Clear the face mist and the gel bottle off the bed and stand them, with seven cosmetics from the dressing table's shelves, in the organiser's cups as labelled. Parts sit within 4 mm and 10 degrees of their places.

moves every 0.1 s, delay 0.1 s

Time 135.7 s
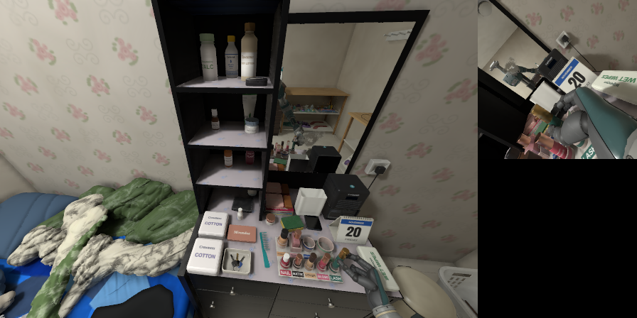C534 R591655316434506575575502566016t515531625i523561626m506562626r490543556l478542551e572623196 E485534

R499505501
R499506501
R499506500
R499505500
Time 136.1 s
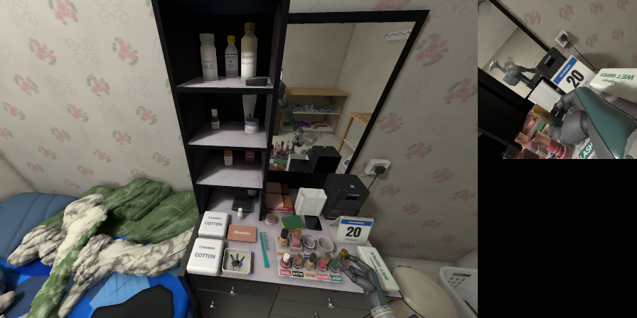C534 R591658316434506575575502566016t515531625i523561626m506562626r490543556l478542551e571625197 E485534

R499505500
R499506500
R499506500
R499505501
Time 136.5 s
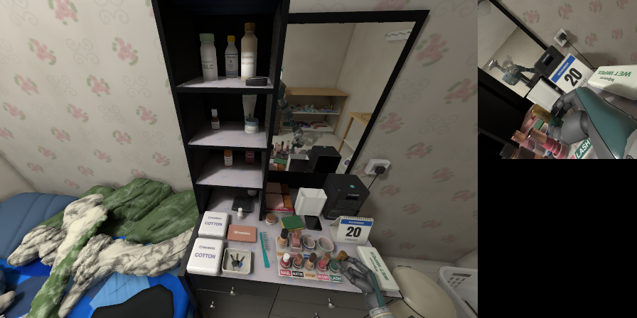C534 R591660316434506575575502566016t515531625i523561626m506562626r490543556l478542551e571626198 E485534

R499505501
R499505500
R499500500
hold
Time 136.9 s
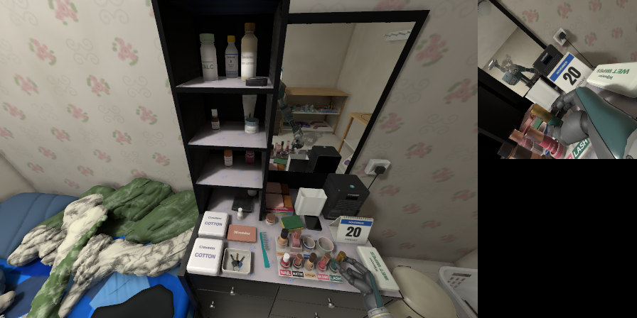C534 R591662317434505575575502566016t516531625i523561626m506562625r490543556l478542551e570627200 E485534

hold
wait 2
Rt500513496
Rt500511496i500494498m500495498
Rt500505498i500497499m500498499
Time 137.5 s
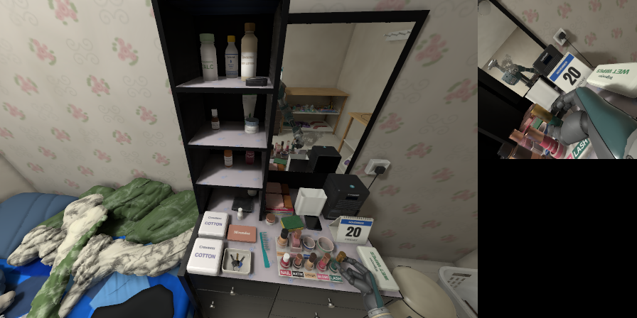C534 R591662317434506575575502566016t516531625i523561626m506562626r490543556l478542551e571626199 E485534

Rt500499500i500501500m500501500
hold
Rt500499500i499502500m500502500
Rt500498500i500502500m500502500
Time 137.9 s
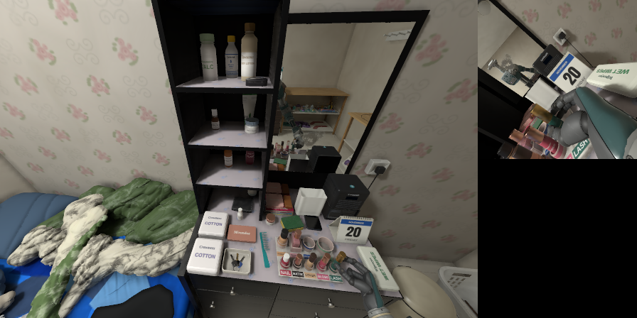C534 R591662316434506575575502566019t516529625i524563626m506563626r490543556l478542551e571626199 E485534

Rt500496500i500504500m500504500
Rt500492500i500509500m500509500r500498504l500498504
Rr500499504l500499503
Rr500498507l501498506
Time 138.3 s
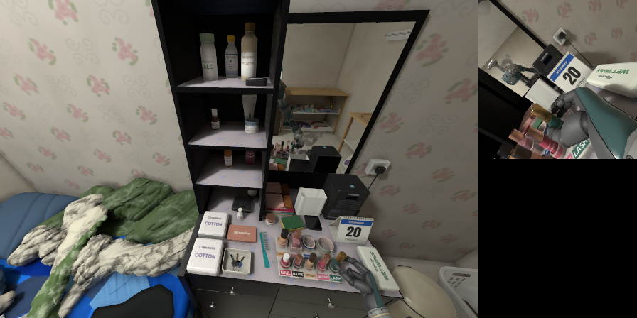C534 R591662316434506575575502566027t515525625i524567626m506567626r490542556l478541552e571626199 E485534

Rt500499500l500500503
Rr500500504l500500503
Rr500500502l500500502
Rr500500502
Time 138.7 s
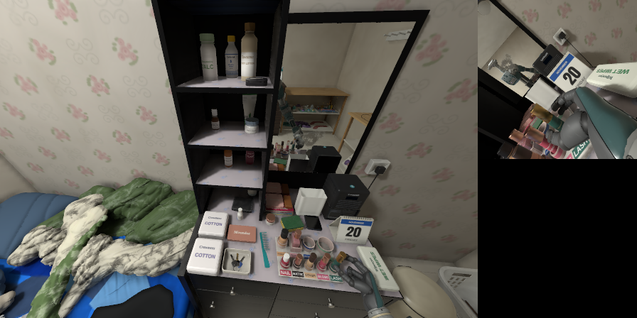C534 R591662316434506575575502566037t515521624i523572626m506573626r490541563l478540557e571626199 E485534

hold
Rr500500502l501500501
hold
R500499500
R504497496l500499501
R509493489
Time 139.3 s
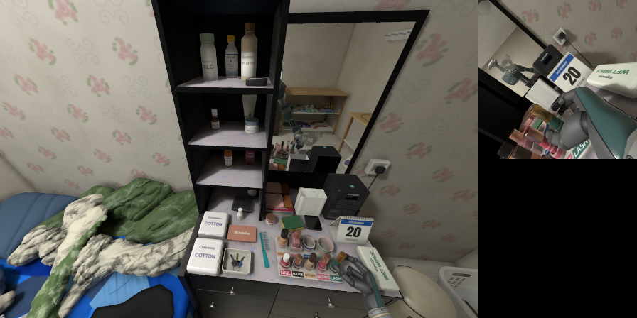C534 R592661316434506575575502566037t515521625i523573626m506573626r490541566l479540559e571626199 E485534

R514489483
R517485479
R518483480
R515482483500501500500
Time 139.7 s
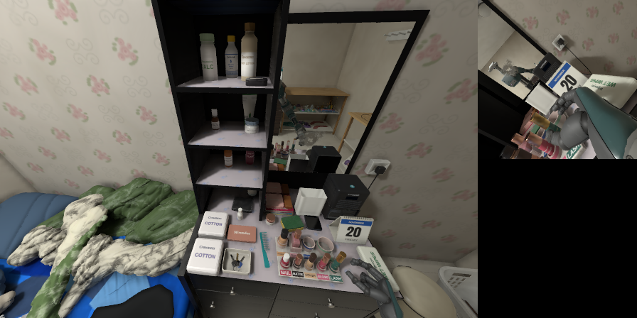C534 R598656309434506575575502566037t515521625i523573626m506573626r490541566l479539560e573621194 E485534

R510483491497506498500
R505484500494513495500
R500484507491518493500
R498483510489522493500
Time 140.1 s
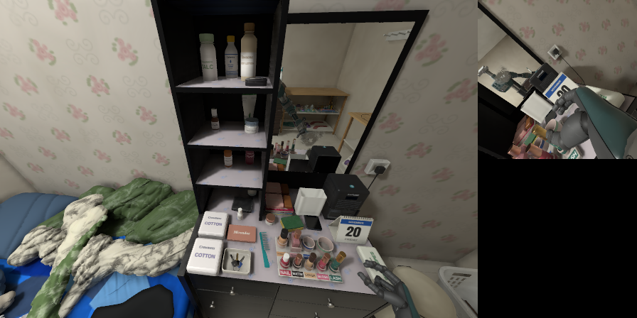C534 R603649306444514582583502556037t515521625i523573626m506573626r490541566l479539560e573615187 E485534

R497484510488524494500
R497486510487525495500
R497487510486525496500e509500506
R497488510485525497500e514507516
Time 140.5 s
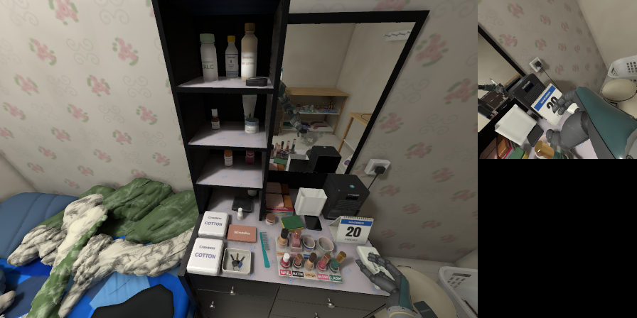C534 R603643311478534591597502523037t515521625i523573626m506573626r490541566l479539560e569613183 E485534

R497490509485525498500e510519526
R497492509485525500500e505530538
R497493508484525502500e502536549
R497493508484525503500e498538559
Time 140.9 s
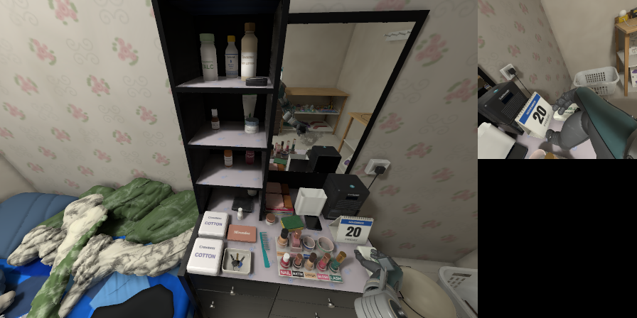C534 R604639314511554584599501486037t515521625i523573626m506573626r490541566l479539560e573620193 E485534

R497494508485525504500e496535566
R498495507486525505500
R499495506486523506500e485526570
R500496506487522507500e475522567
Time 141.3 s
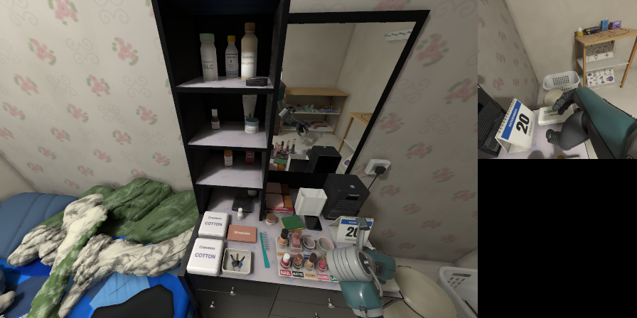C534 R604637316534571562587501451037t515521625i523573626m506573626r490541566l479539560e571635219 E485534

R499496505491518507500e477514555
R499495504494512505500e477509541
R501496502496507503500e480506526
Re490503511
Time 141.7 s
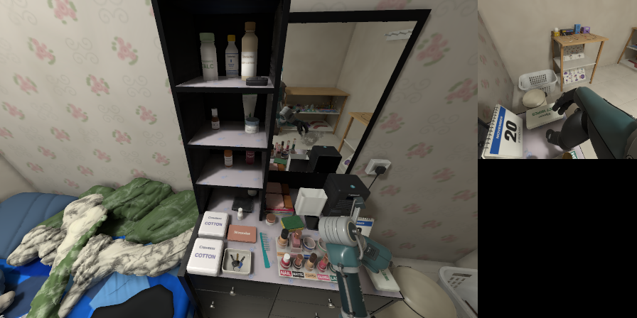C534 R604636317540581544574501432037t515521625i523573626m506573626r490541566l479539560e562642242 E485534

hold
hold
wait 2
B500500501
B500500505
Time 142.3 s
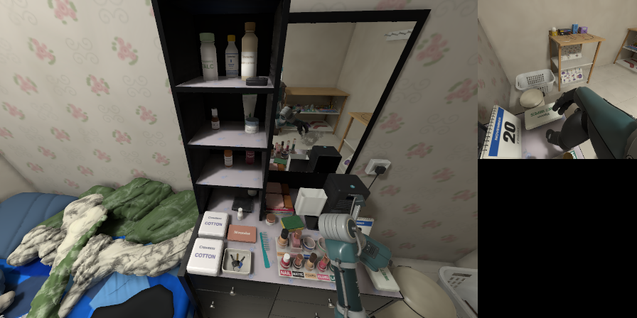C534 R605636317540581543573500431037t515521625i523573626m506573626r490541566l479539560e559642245 E485534

B500500511
B499501519
B499501526
B499501533
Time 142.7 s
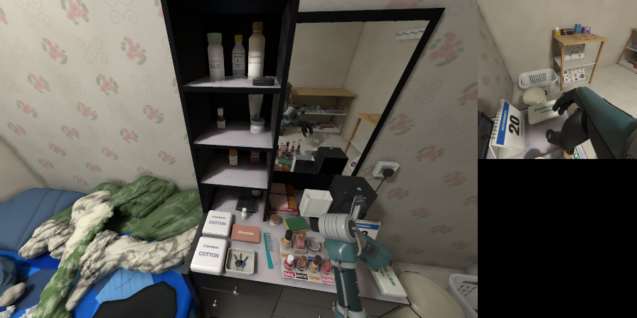C534 R604636317540581543573501431037t515521625i523573626m506573626r490541566l479539560e560642245 E485534

B499501539
B498502545
B498502551
B498502557
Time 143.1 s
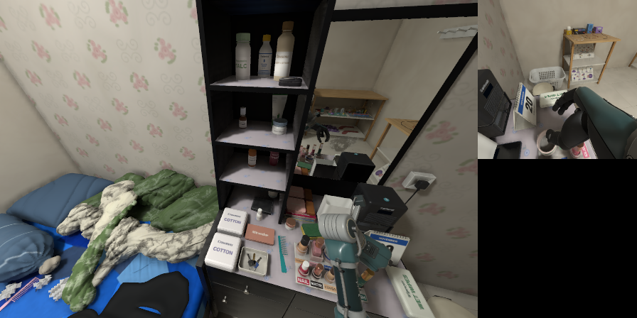C534 R604636317540581543573500431037t515521625i523573626m506573626r490541566l479539560e560642244 E485534

B497502562
B497503566
R499499499 B497503570
B497502574
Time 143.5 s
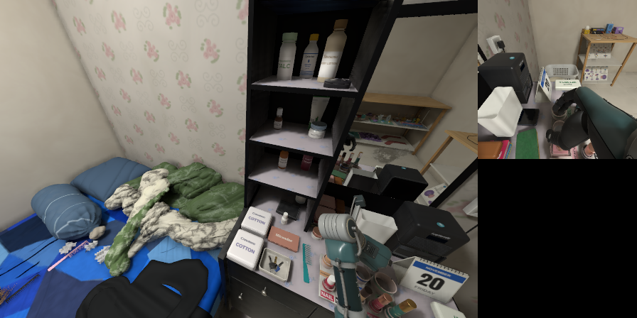C534 R604636317540581543573501431037t515521625i523573626m506573626r490541566l479539560e560642244 E485534

B497502577
B497503580
B497503582
B497503583
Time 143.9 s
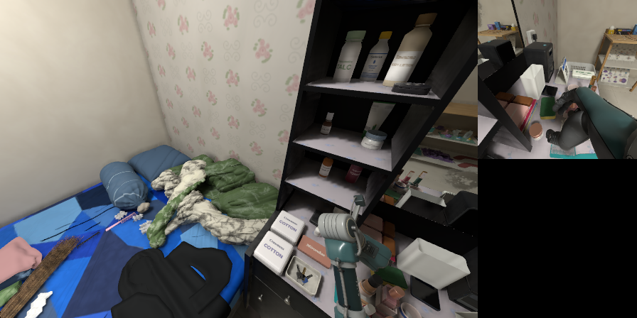C534 R604636317540581543573500431037t515521625i523573626m506573626r490541566l479539560e560642244 E485534

B497503584
B497503584
B497503583
B496503582
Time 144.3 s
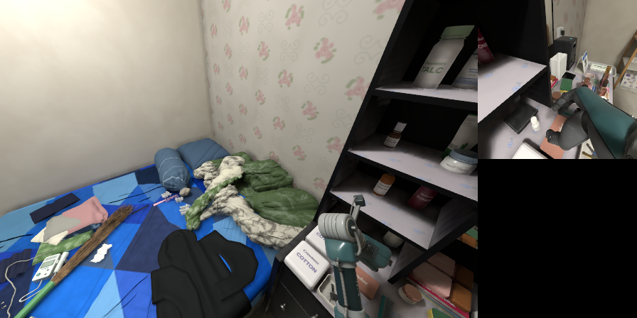C534 R604635317540581543573500431037t515521625i523573626m506573626r490541566l479539560e559642246 E485534

B496503581
B497502578
B497502575
B497502572
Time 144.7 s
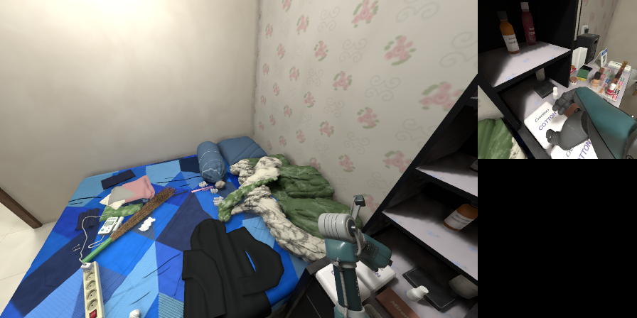C534 R605635317540581543573500431037t515521625i523573626m506573626r490541566l479539560e560642244 E485534

B498503568
B498502563
B498502558
B498502553
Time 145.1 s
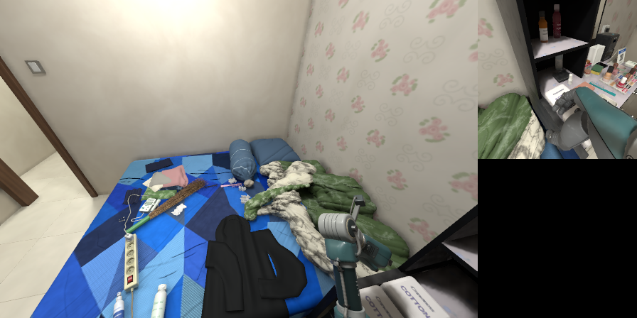C534 R605635317540581543573500431037t515521625i523573626m506573626r490541566l479539560e560642244 E485534

B498502547
B498502541
B499501535
B499501529
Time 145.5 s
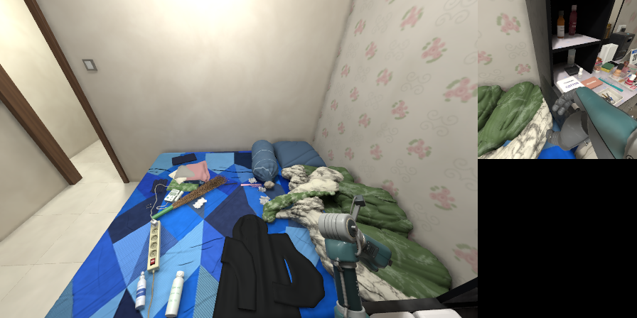C534 R605635317540581543573500431037t515521625i523573626m506573626r490541566l479539560e560642245 E485534

B499501522
B499501514
B500500507
B500500503
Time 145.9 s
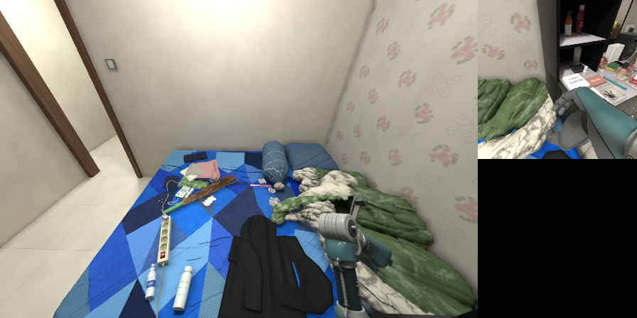C534 R605635317540581543573500431037t515521625i523573626m506573626r490541566l479539560e560642245 E485534

B500500506
B501500514
B501501522
B501501529
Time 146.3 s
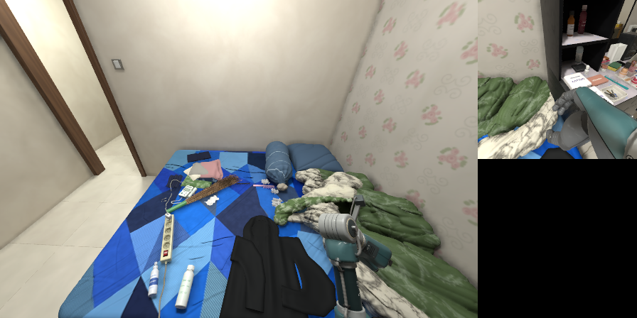C534 R604635317540581543573501431037t515521625i523573626m506573626r490541566l479539560e560642245 E485534

B501501535
B501502541
B501502547
B502502552
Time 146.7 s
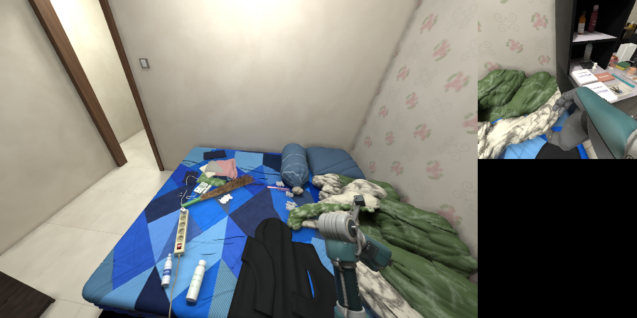C534 R604636317540581543573501431037t515521625i523573626m506573626r490541566l479539560e560642244 E485534

B502502558
B502503563
B502503568
B502503571
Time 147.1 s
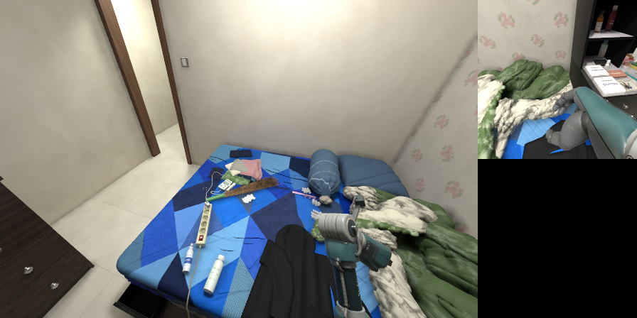C534 R604636317540581543573501431037t515521625i523573626m506573626r490541566l479539560e560642244 E485534

B502503574
B502503577
B503503580
B503503583
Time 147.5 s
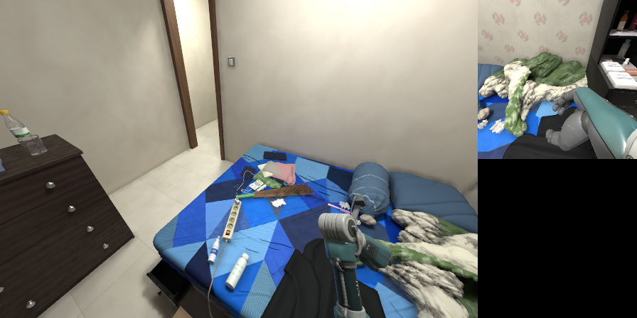C534 R604635317540581543573500431037t515521625i523573626m506573626r490541566l479539560e560642244 E485534

B503503584
B502503584
B502504584
B502504583
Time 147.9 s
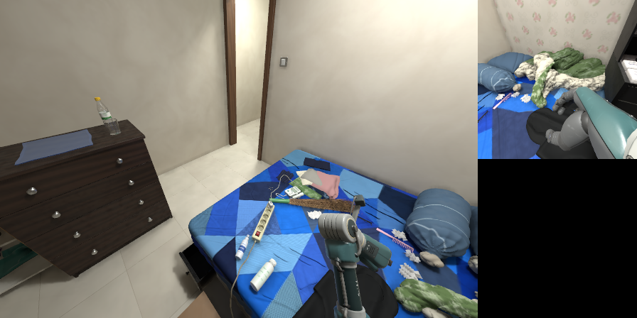C534 R604636317540581543573500431037t515521625i523573626m506573626r490541566l479539560e560642243 E485534

B503503582
B503503581
B502503579
B502503576
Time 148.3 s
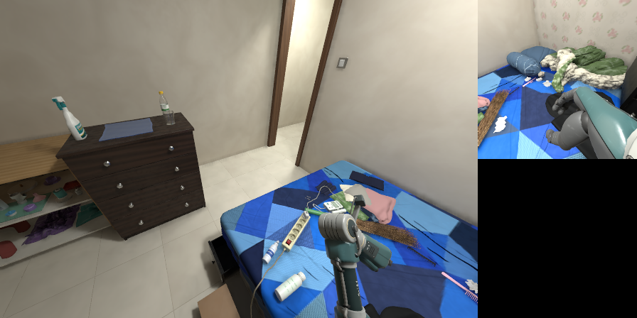C534 R604636317540581543573500431037t515521625i523573626m506573626r490541566l479539560e560642244 E485534

B502503572
B502503568
B502503564
B502502559
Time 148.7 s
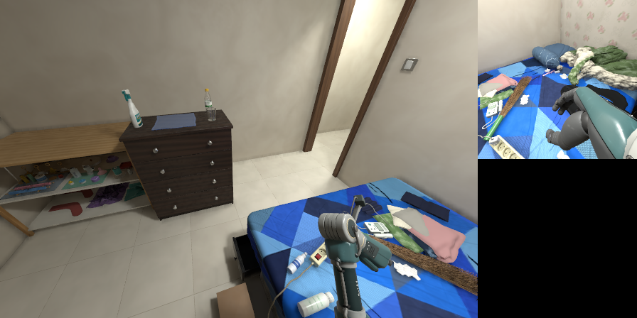C534 R604635317540581543573500431037t515521625i523573626m506573626r490541566l479539560e560642244 E485534

B502502554
B502502548
B501502542
B501501536
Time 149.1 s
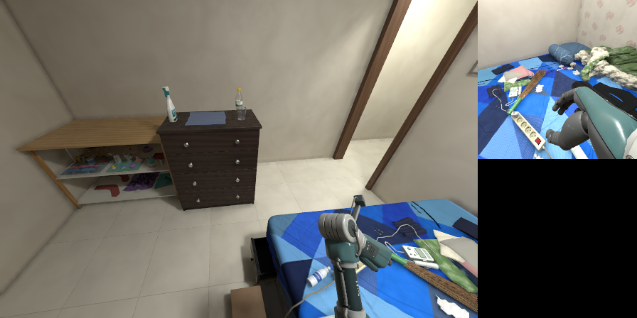C534 R605636317540581543573500431037t515521625i523573626m506573626r490541566l479539560e560642245 E485534

B501501530
B501501523
B500501516
B500500509
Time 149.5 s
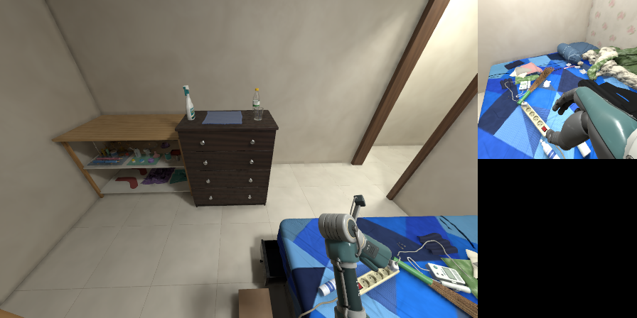C534 R605636317540581543573500431037t515521625i523573626m506573626r490541566l479539560e560642245 E485534

hold
hold
hold
R499501499
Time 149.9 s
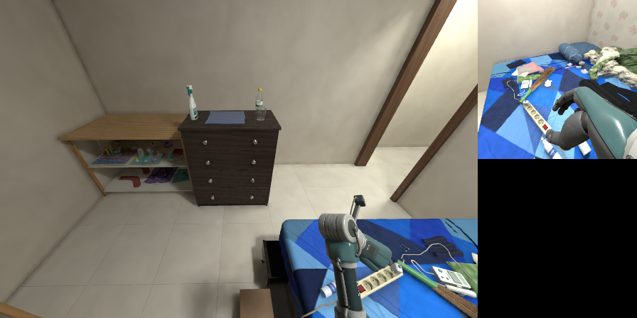C534 R605636317540581543573500431037t515521625i523573626m506573626r490541566l479539560e559642246 E485534

R499506499e500506500
R499511499e501513501
R499516499e501518501
R499520499e500520500
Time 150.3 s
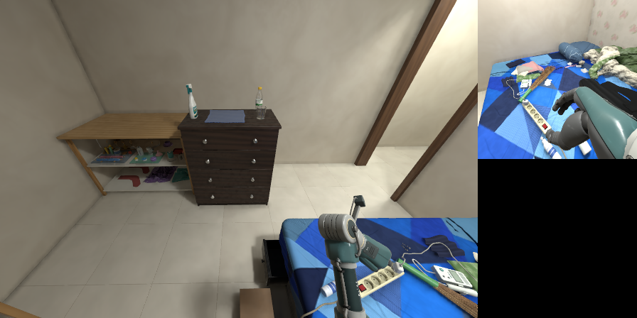C534 R604636317540581543573500431037t515521625i523573626m506573626r490541566l479539560e559641245 E485534

R499525499e498522498
R500525499e498522498
R500522499e500521499
R499520499e501520500
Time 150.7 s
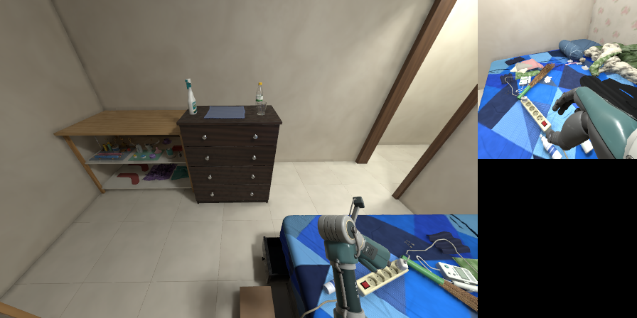C534 R605637317540581543573500431037t515521625i523573626m506573626r490541566l479539560e559642245 E485534

R499520499e500520500
R499518499e500520501
R499519499e500520501
R499518499e501520501
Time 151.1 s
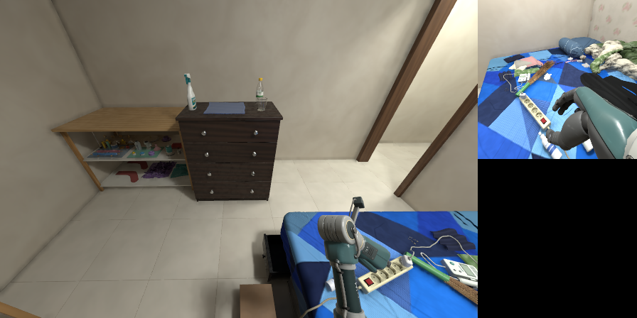C534 R604637317540581543573500431037t515521625i523573626m506573626r490541566l479539560e559642245 E485534

R500520499e501520500
R500520499e500520500
R499519499e500520501
R499519499e501520501
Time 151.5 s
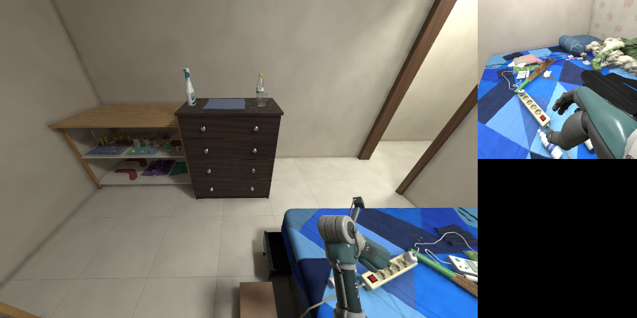C534 R605637317540581543573500431037t515521625i523573626m506573626r490541566l479539560e559642245 E485534

R499520500e501521500
R500520500e500521501
R500519499e500521501
R499520499e500521500
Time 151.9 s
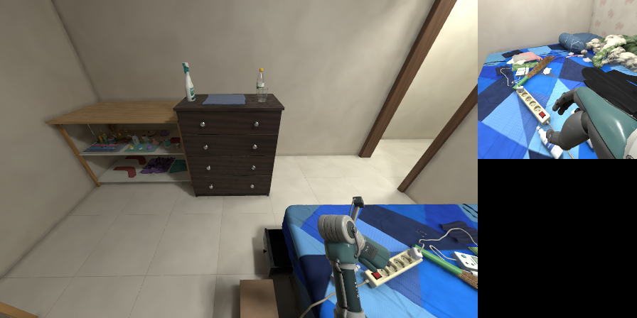C534 R605637317540581543573500431037t515521625i523573626m506573626r490541566l479539560e559642245 E485534

R499520499e500521500
R499519499e501520500
R499516499e502519502
R500511499e503517503
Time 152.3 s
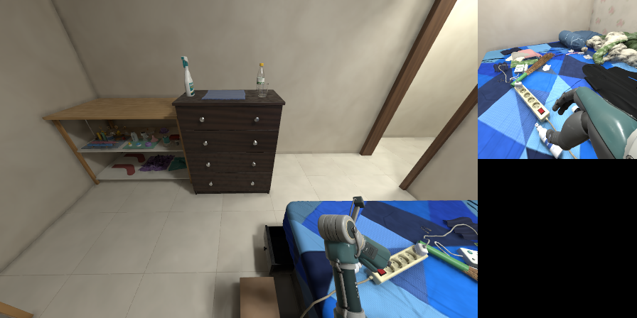C534 R604637317540581543573500431037t515521625i523573626m506573626r490541566l479539560e559642245 E485534

R500506500e502510502
hold
R499500499
hold
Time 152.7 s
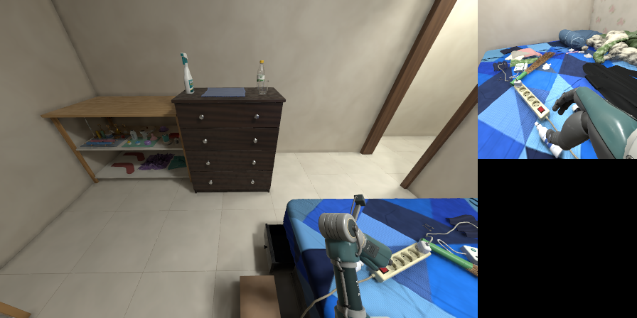C534 R605635317540581543573501431037t515521625i523573626m506573626r490541566l479539560e560642246 E485534

hold
hold
R502507502498502502500t500495500i500505500m500505500e493501507
R504515504495504505500t500489500i500511500m500510500e485502517
R506519507490508510500t500489500i500511500m500511500e469502536
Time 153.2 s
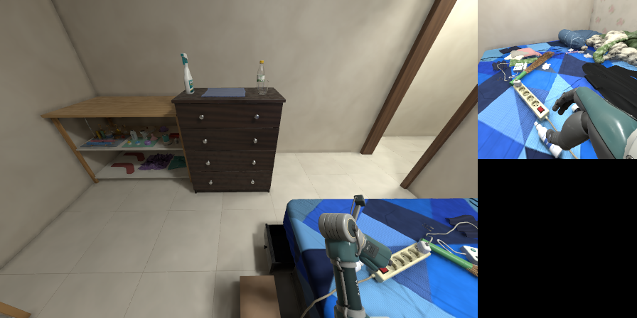C534 R605637318539582541572501430038t515520625i523573626m506574626r490541566l479539560e559643247 E485534

R508519508487511514500e458497555
R508520509485513518500e459488566
R509521508484514520500e469478569
R510522508485514521500e482470567
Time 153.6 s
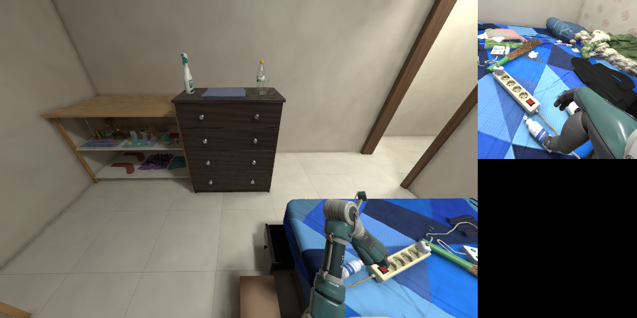C534 R608646320526594520560501420059t515510625i523584626m506584626r490541566l479539560e544641268 E485534

R511523509486514522500e497465561
R512524508488513521500e511463552
R511525507491511519500e520465540
R507522505494508514500e518473527
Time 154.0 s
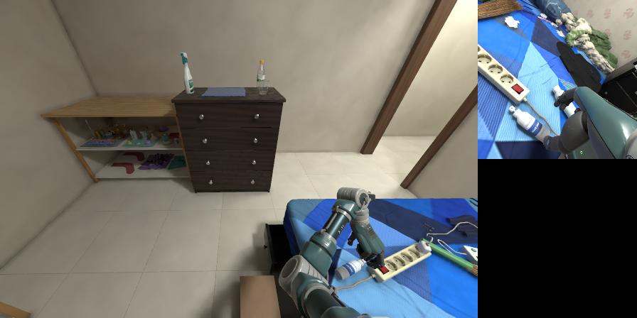C534 R612658323491600496540500408060t515510625i523584626m506584626r490541566l479539560e544623297 E485534

R504518503497504508500e512482517
R501510501499502503500
hold
R499500499500500500500
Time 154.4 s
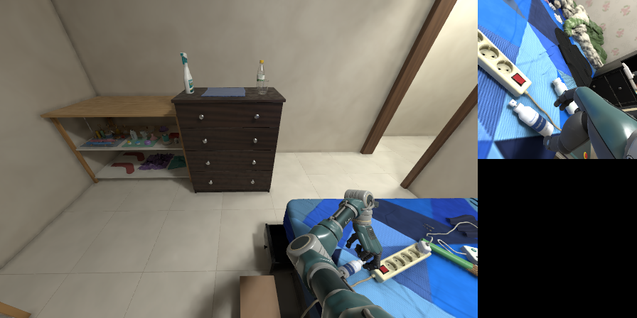C534 R614664324480598493535500406060t515510625i523584626m506584626r490541566l479539560e547618302 E485534

R499500499
R500501499
R504508498e503497502
R508517497e505494505
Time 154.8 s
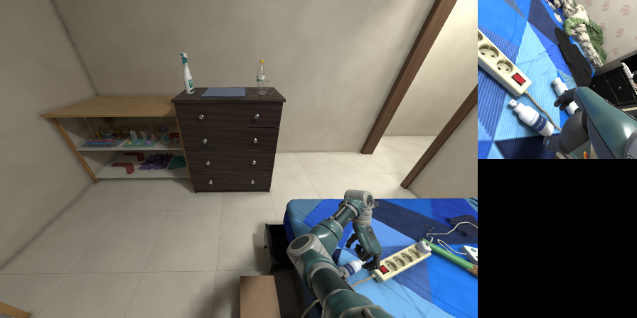C534 R614665324480598493535500406060t515510625i523584626m506584626r490541566l479539560e547618302 E485534

R509524497e506492506
R508528497e510495502
R505530498e513500497
R503530498e514502495
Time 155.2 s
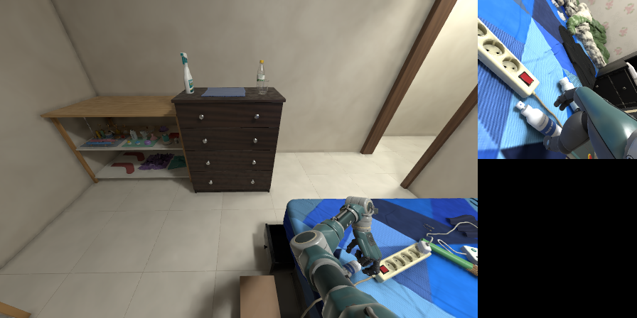C534 R617675323479598492535500406060t515510625i523584626m506584626r490541566l479539560e549616303 E485534

R502526499
R500520499
R499511499
hold
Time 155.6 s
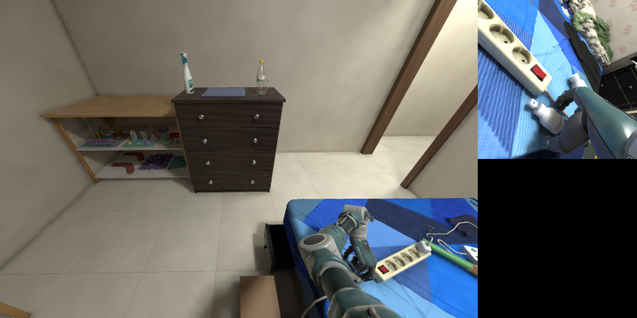C534 R618687323479598492535500406060t515510625i523584626m506584626r490541566l479539560e554617301 E485534

hold
Rt500504500i501498500m500497500
Rt500507500i501496500m500495500
Rm500495500
Rt500505500i501495500m500494500
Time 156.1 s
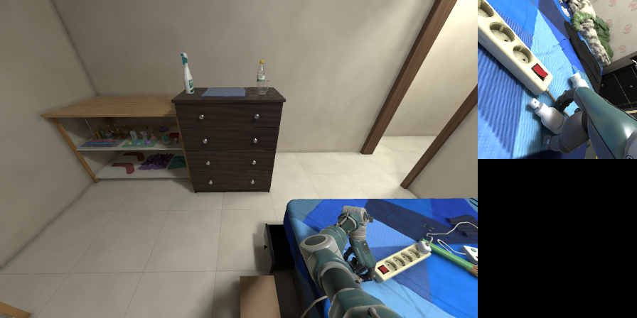C534 R619687323480598492534499406053t515514625i523583625m506581626r490541566l479539560e555617301 E485534

Rt500504500m500494500
Rm500494500
Rt500504500i501495500m500494500
Rt500504500m500494500
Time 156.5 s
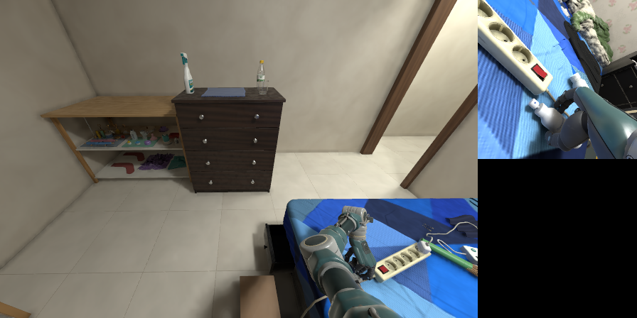C534 R619687323480598492534499406046t515518625i523583625m506575626r490541566l479539560e555617302 E485534

Rt499504500m500494500
Rt499504500i501500500m500494500
Rt500511498i500494500m500494498r500500499l500501499
Rt502524493i499487498m500489495r500500497l501500497
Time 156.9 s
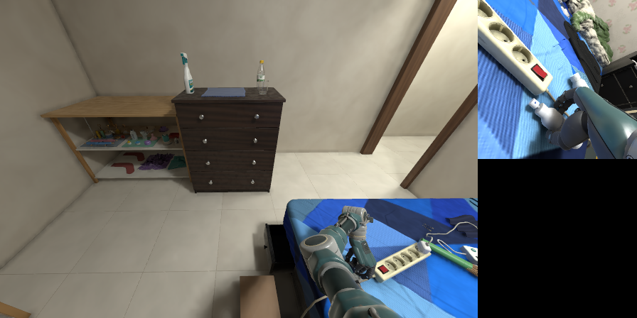C534 R619687323480598492534499406041t515520625i524582625m506570626r490541566l479539560e555617302 E485534

Rt503534488i499481497m499484493
Rt503531489i499484497m499482492r500500497l501500497
R499500499t502527491m499478492r500500497l501500497
Rt502530489i499489498m500477491
